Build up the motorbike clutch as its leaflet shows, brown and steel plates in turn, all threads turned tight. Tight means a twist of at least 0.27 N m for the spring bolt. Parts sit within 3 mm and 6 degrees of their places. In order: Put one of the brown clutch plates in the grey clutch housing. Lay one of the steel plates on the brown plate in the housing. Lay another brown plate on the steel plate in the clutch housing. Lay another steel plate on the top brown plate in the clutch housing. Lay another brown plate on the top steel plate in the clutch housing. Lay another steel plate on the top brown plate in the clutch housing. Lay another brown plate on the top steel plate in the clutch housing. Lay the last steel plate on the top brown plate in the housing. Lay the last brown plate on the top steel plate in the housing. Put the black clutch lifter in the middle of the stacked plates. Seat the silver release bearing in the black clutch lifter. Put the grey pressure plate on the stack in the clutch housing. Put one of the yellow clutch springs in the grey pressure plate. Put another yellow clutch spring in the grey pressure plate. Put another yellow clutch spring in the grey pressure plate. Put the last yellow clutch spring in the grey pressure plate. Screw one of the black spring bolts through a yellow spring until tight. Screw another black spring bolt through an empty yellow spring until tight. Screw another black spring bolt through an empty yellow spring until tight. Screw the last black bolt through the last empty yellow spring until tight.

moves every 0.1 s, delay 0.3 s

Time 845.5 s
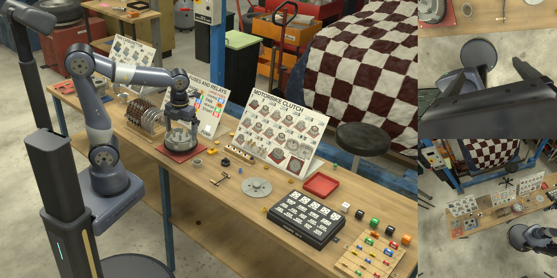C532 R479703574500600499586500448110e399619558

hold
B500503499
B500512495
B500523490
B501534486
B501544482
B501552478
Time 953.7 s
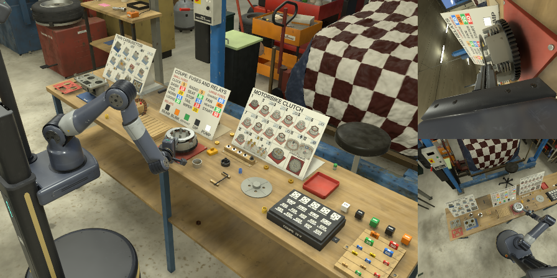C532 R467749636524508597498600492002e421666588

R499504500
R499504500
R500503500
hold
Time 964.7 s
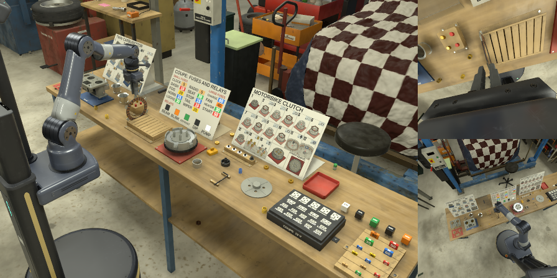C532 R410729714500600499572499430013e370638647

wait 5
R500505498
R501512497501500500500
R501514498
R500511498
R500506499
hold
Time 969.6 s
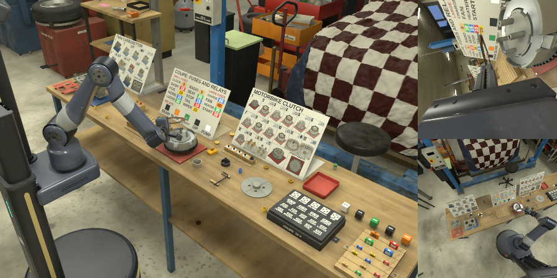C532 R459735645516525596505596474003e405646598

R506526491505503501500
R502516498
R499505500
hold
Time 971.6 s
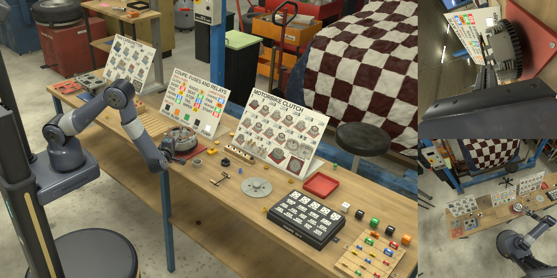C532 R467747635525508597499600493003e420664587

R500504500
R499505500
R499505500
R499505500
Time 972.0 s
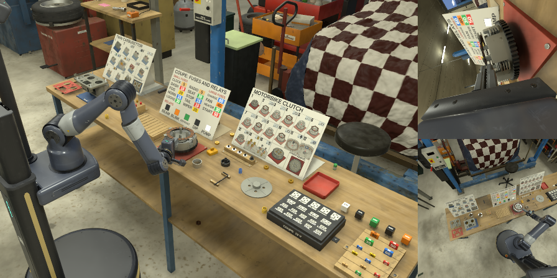C532 R467749635526508596498600493003e421666587

R500504500
hold
hold
R499499500
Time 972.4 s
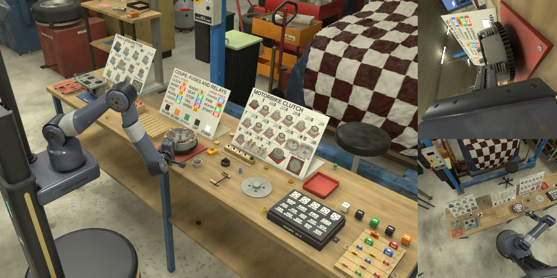C532 R467751635526508596498600492003e422667587

hold
R499499500500500500510
R499499500500500500506
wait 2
R498501497
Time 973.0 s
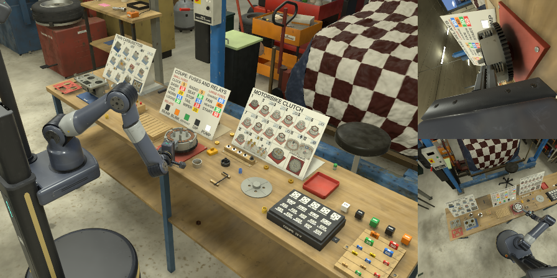C532 R467752635526508596498600492005e422668586

R496501489
R495498484
R495492485
R497483492
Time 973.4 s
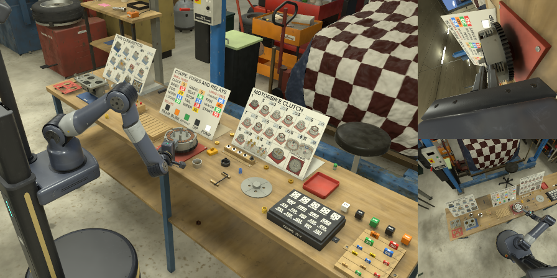C532 R467752635526507596499600493006e422668586

R499475497499499500500
R503474501495497499500
R508481505490494497500
R512490506486492496503
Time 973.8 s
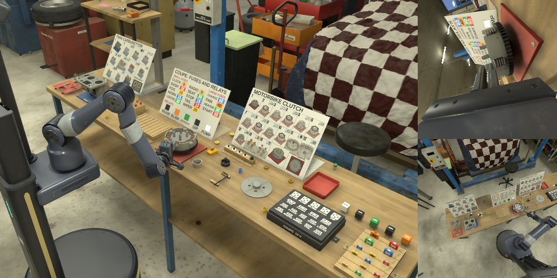C532 R465748629526508596498600493007e419665583

R514495506484491496500
R514498506484491496503
R514498506484491495500
R514498505484491495500
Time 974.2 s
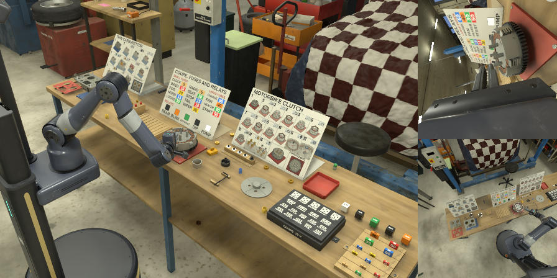C532 R469740630518520596503598479009e414656587

R513498505484492496500
R513499505484491496503
R514499505484491495500
R514498504484491495500
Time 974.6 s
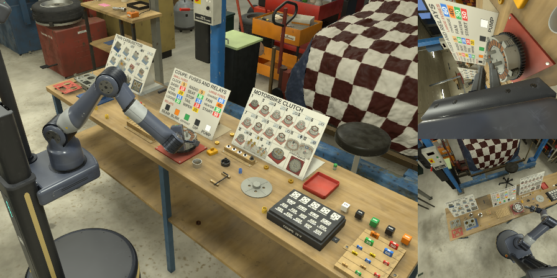C532 R475740633507543590514589457012e413654592

R514498504484491496500
R514498503484491496504
R514498503484491495500
R515497503484491495500
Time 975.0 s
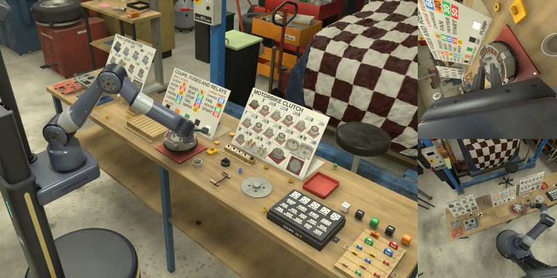C532 R482739634499563578527575439015e413653598

R515497503484491496500
R515497503484491495503
R515498503483491495500
R515497503484492495500
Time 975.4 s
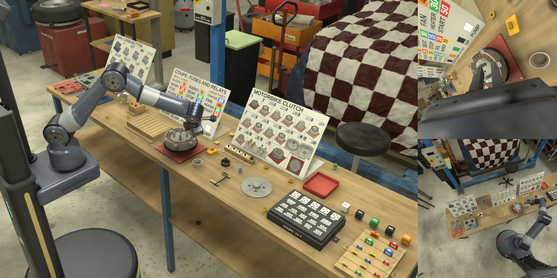C532 R488738636494580559541556428019e415655604

R515496502484491495500
R515496502484491496503
R516496502484491496500
R516497502484491495500
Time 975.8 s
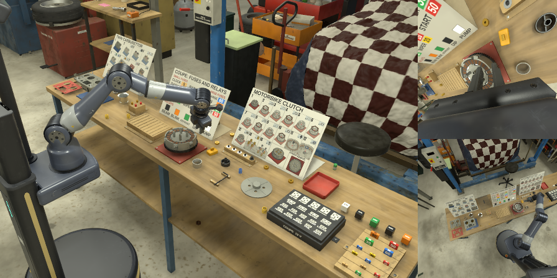C532 R496737637494593537554534423022e418658611

R515496502484491495500
R512496502487493496500
R506497500
hold
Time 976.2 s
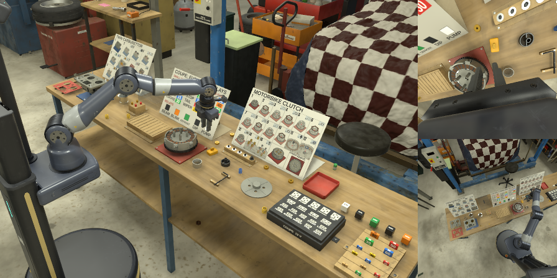C532 R503736638497599512567511426025e422665618

R499499499500500500500
hold
hold
B501497500
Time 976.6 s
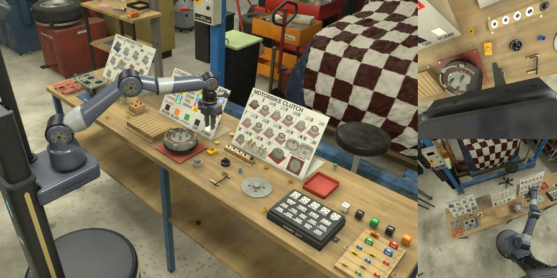C532 R507735638500600501571501430025e424669622

B505489500
B510477500
B514464501
R501501498500500500500 B518454501
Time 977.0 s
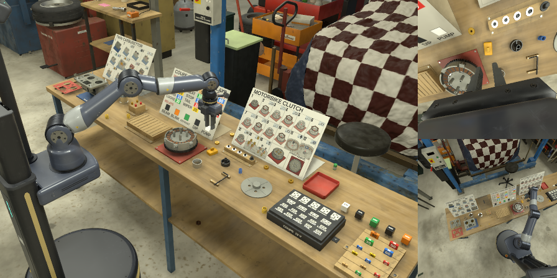C532 R507735638500600500572500430025e424669621

B521448501
B523445501
B522447501
B520450501
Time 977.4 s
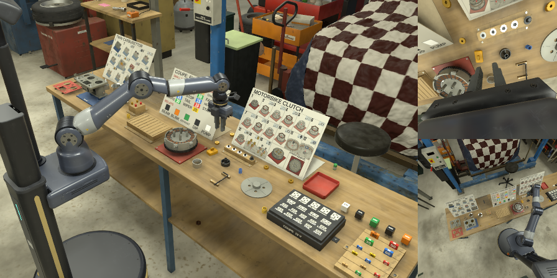C532 R518735634500600500572500430025e438669616

B517458500
B513469500
B508480500
hold
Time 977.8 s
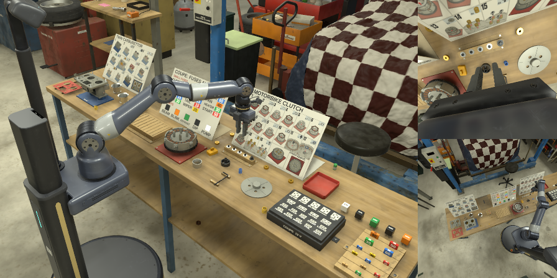C532 R545735624500600500572500430025e462669607

hold
hold
hold
hold
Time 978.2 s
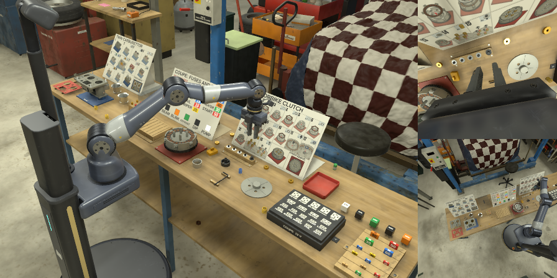C532 R554735620500600500572501430025e471668603

hold
hold
R500513499
R501528498
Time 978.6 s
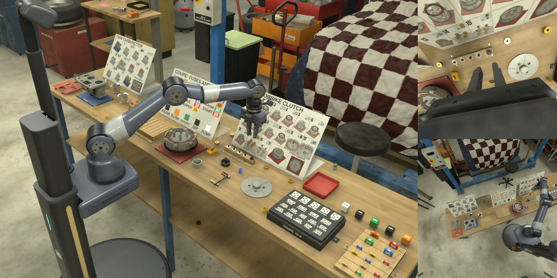C532 R554735620500600500572500430025e471669603

R502540498
R503543498
R502538498
R500528499
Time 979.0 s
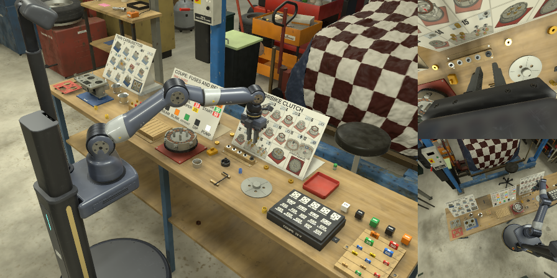C532 R555744620500600500572500430025e472671603

R499514500
R499504500
hold
hold
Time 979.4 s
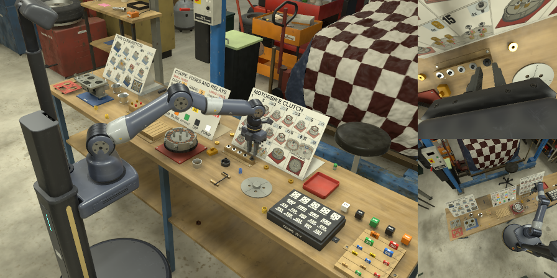C532 R555759619500600500572500431025e475676603

hold
hold
hold
R499499499
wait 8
R498505500499500500494
R498511500
R499513500
R500511500
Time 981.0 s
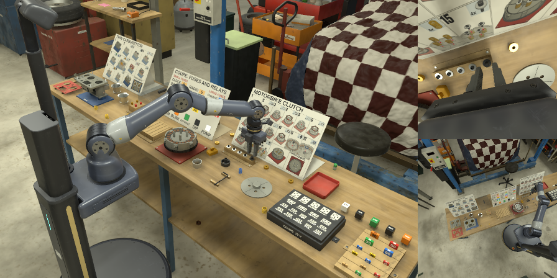C532 R555759619500600500572500431025e475677603

R499506500
R499501500
hold
hold
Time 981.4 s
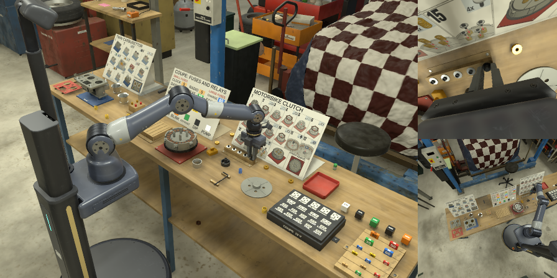C532 R555765619500600499572500431019e476679604

R499499499500500499481
hold
hold
hold
hold
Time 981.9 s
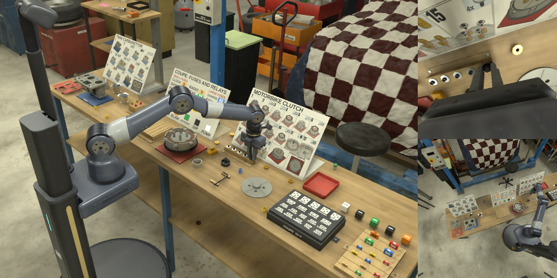C532 R555765619500600499572499431013e476679604

hold
R499486500
R499472500
R496463500
R492462502
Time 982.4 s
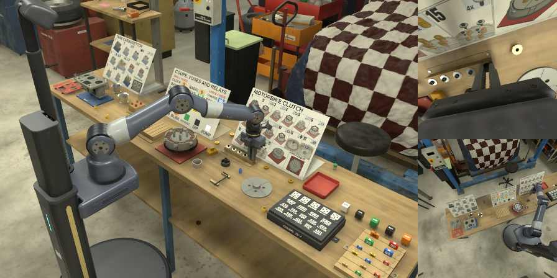C532 R555765619500600499572499431011e476679604

R478461507
R463464512500500501500
R452467517
R446473519
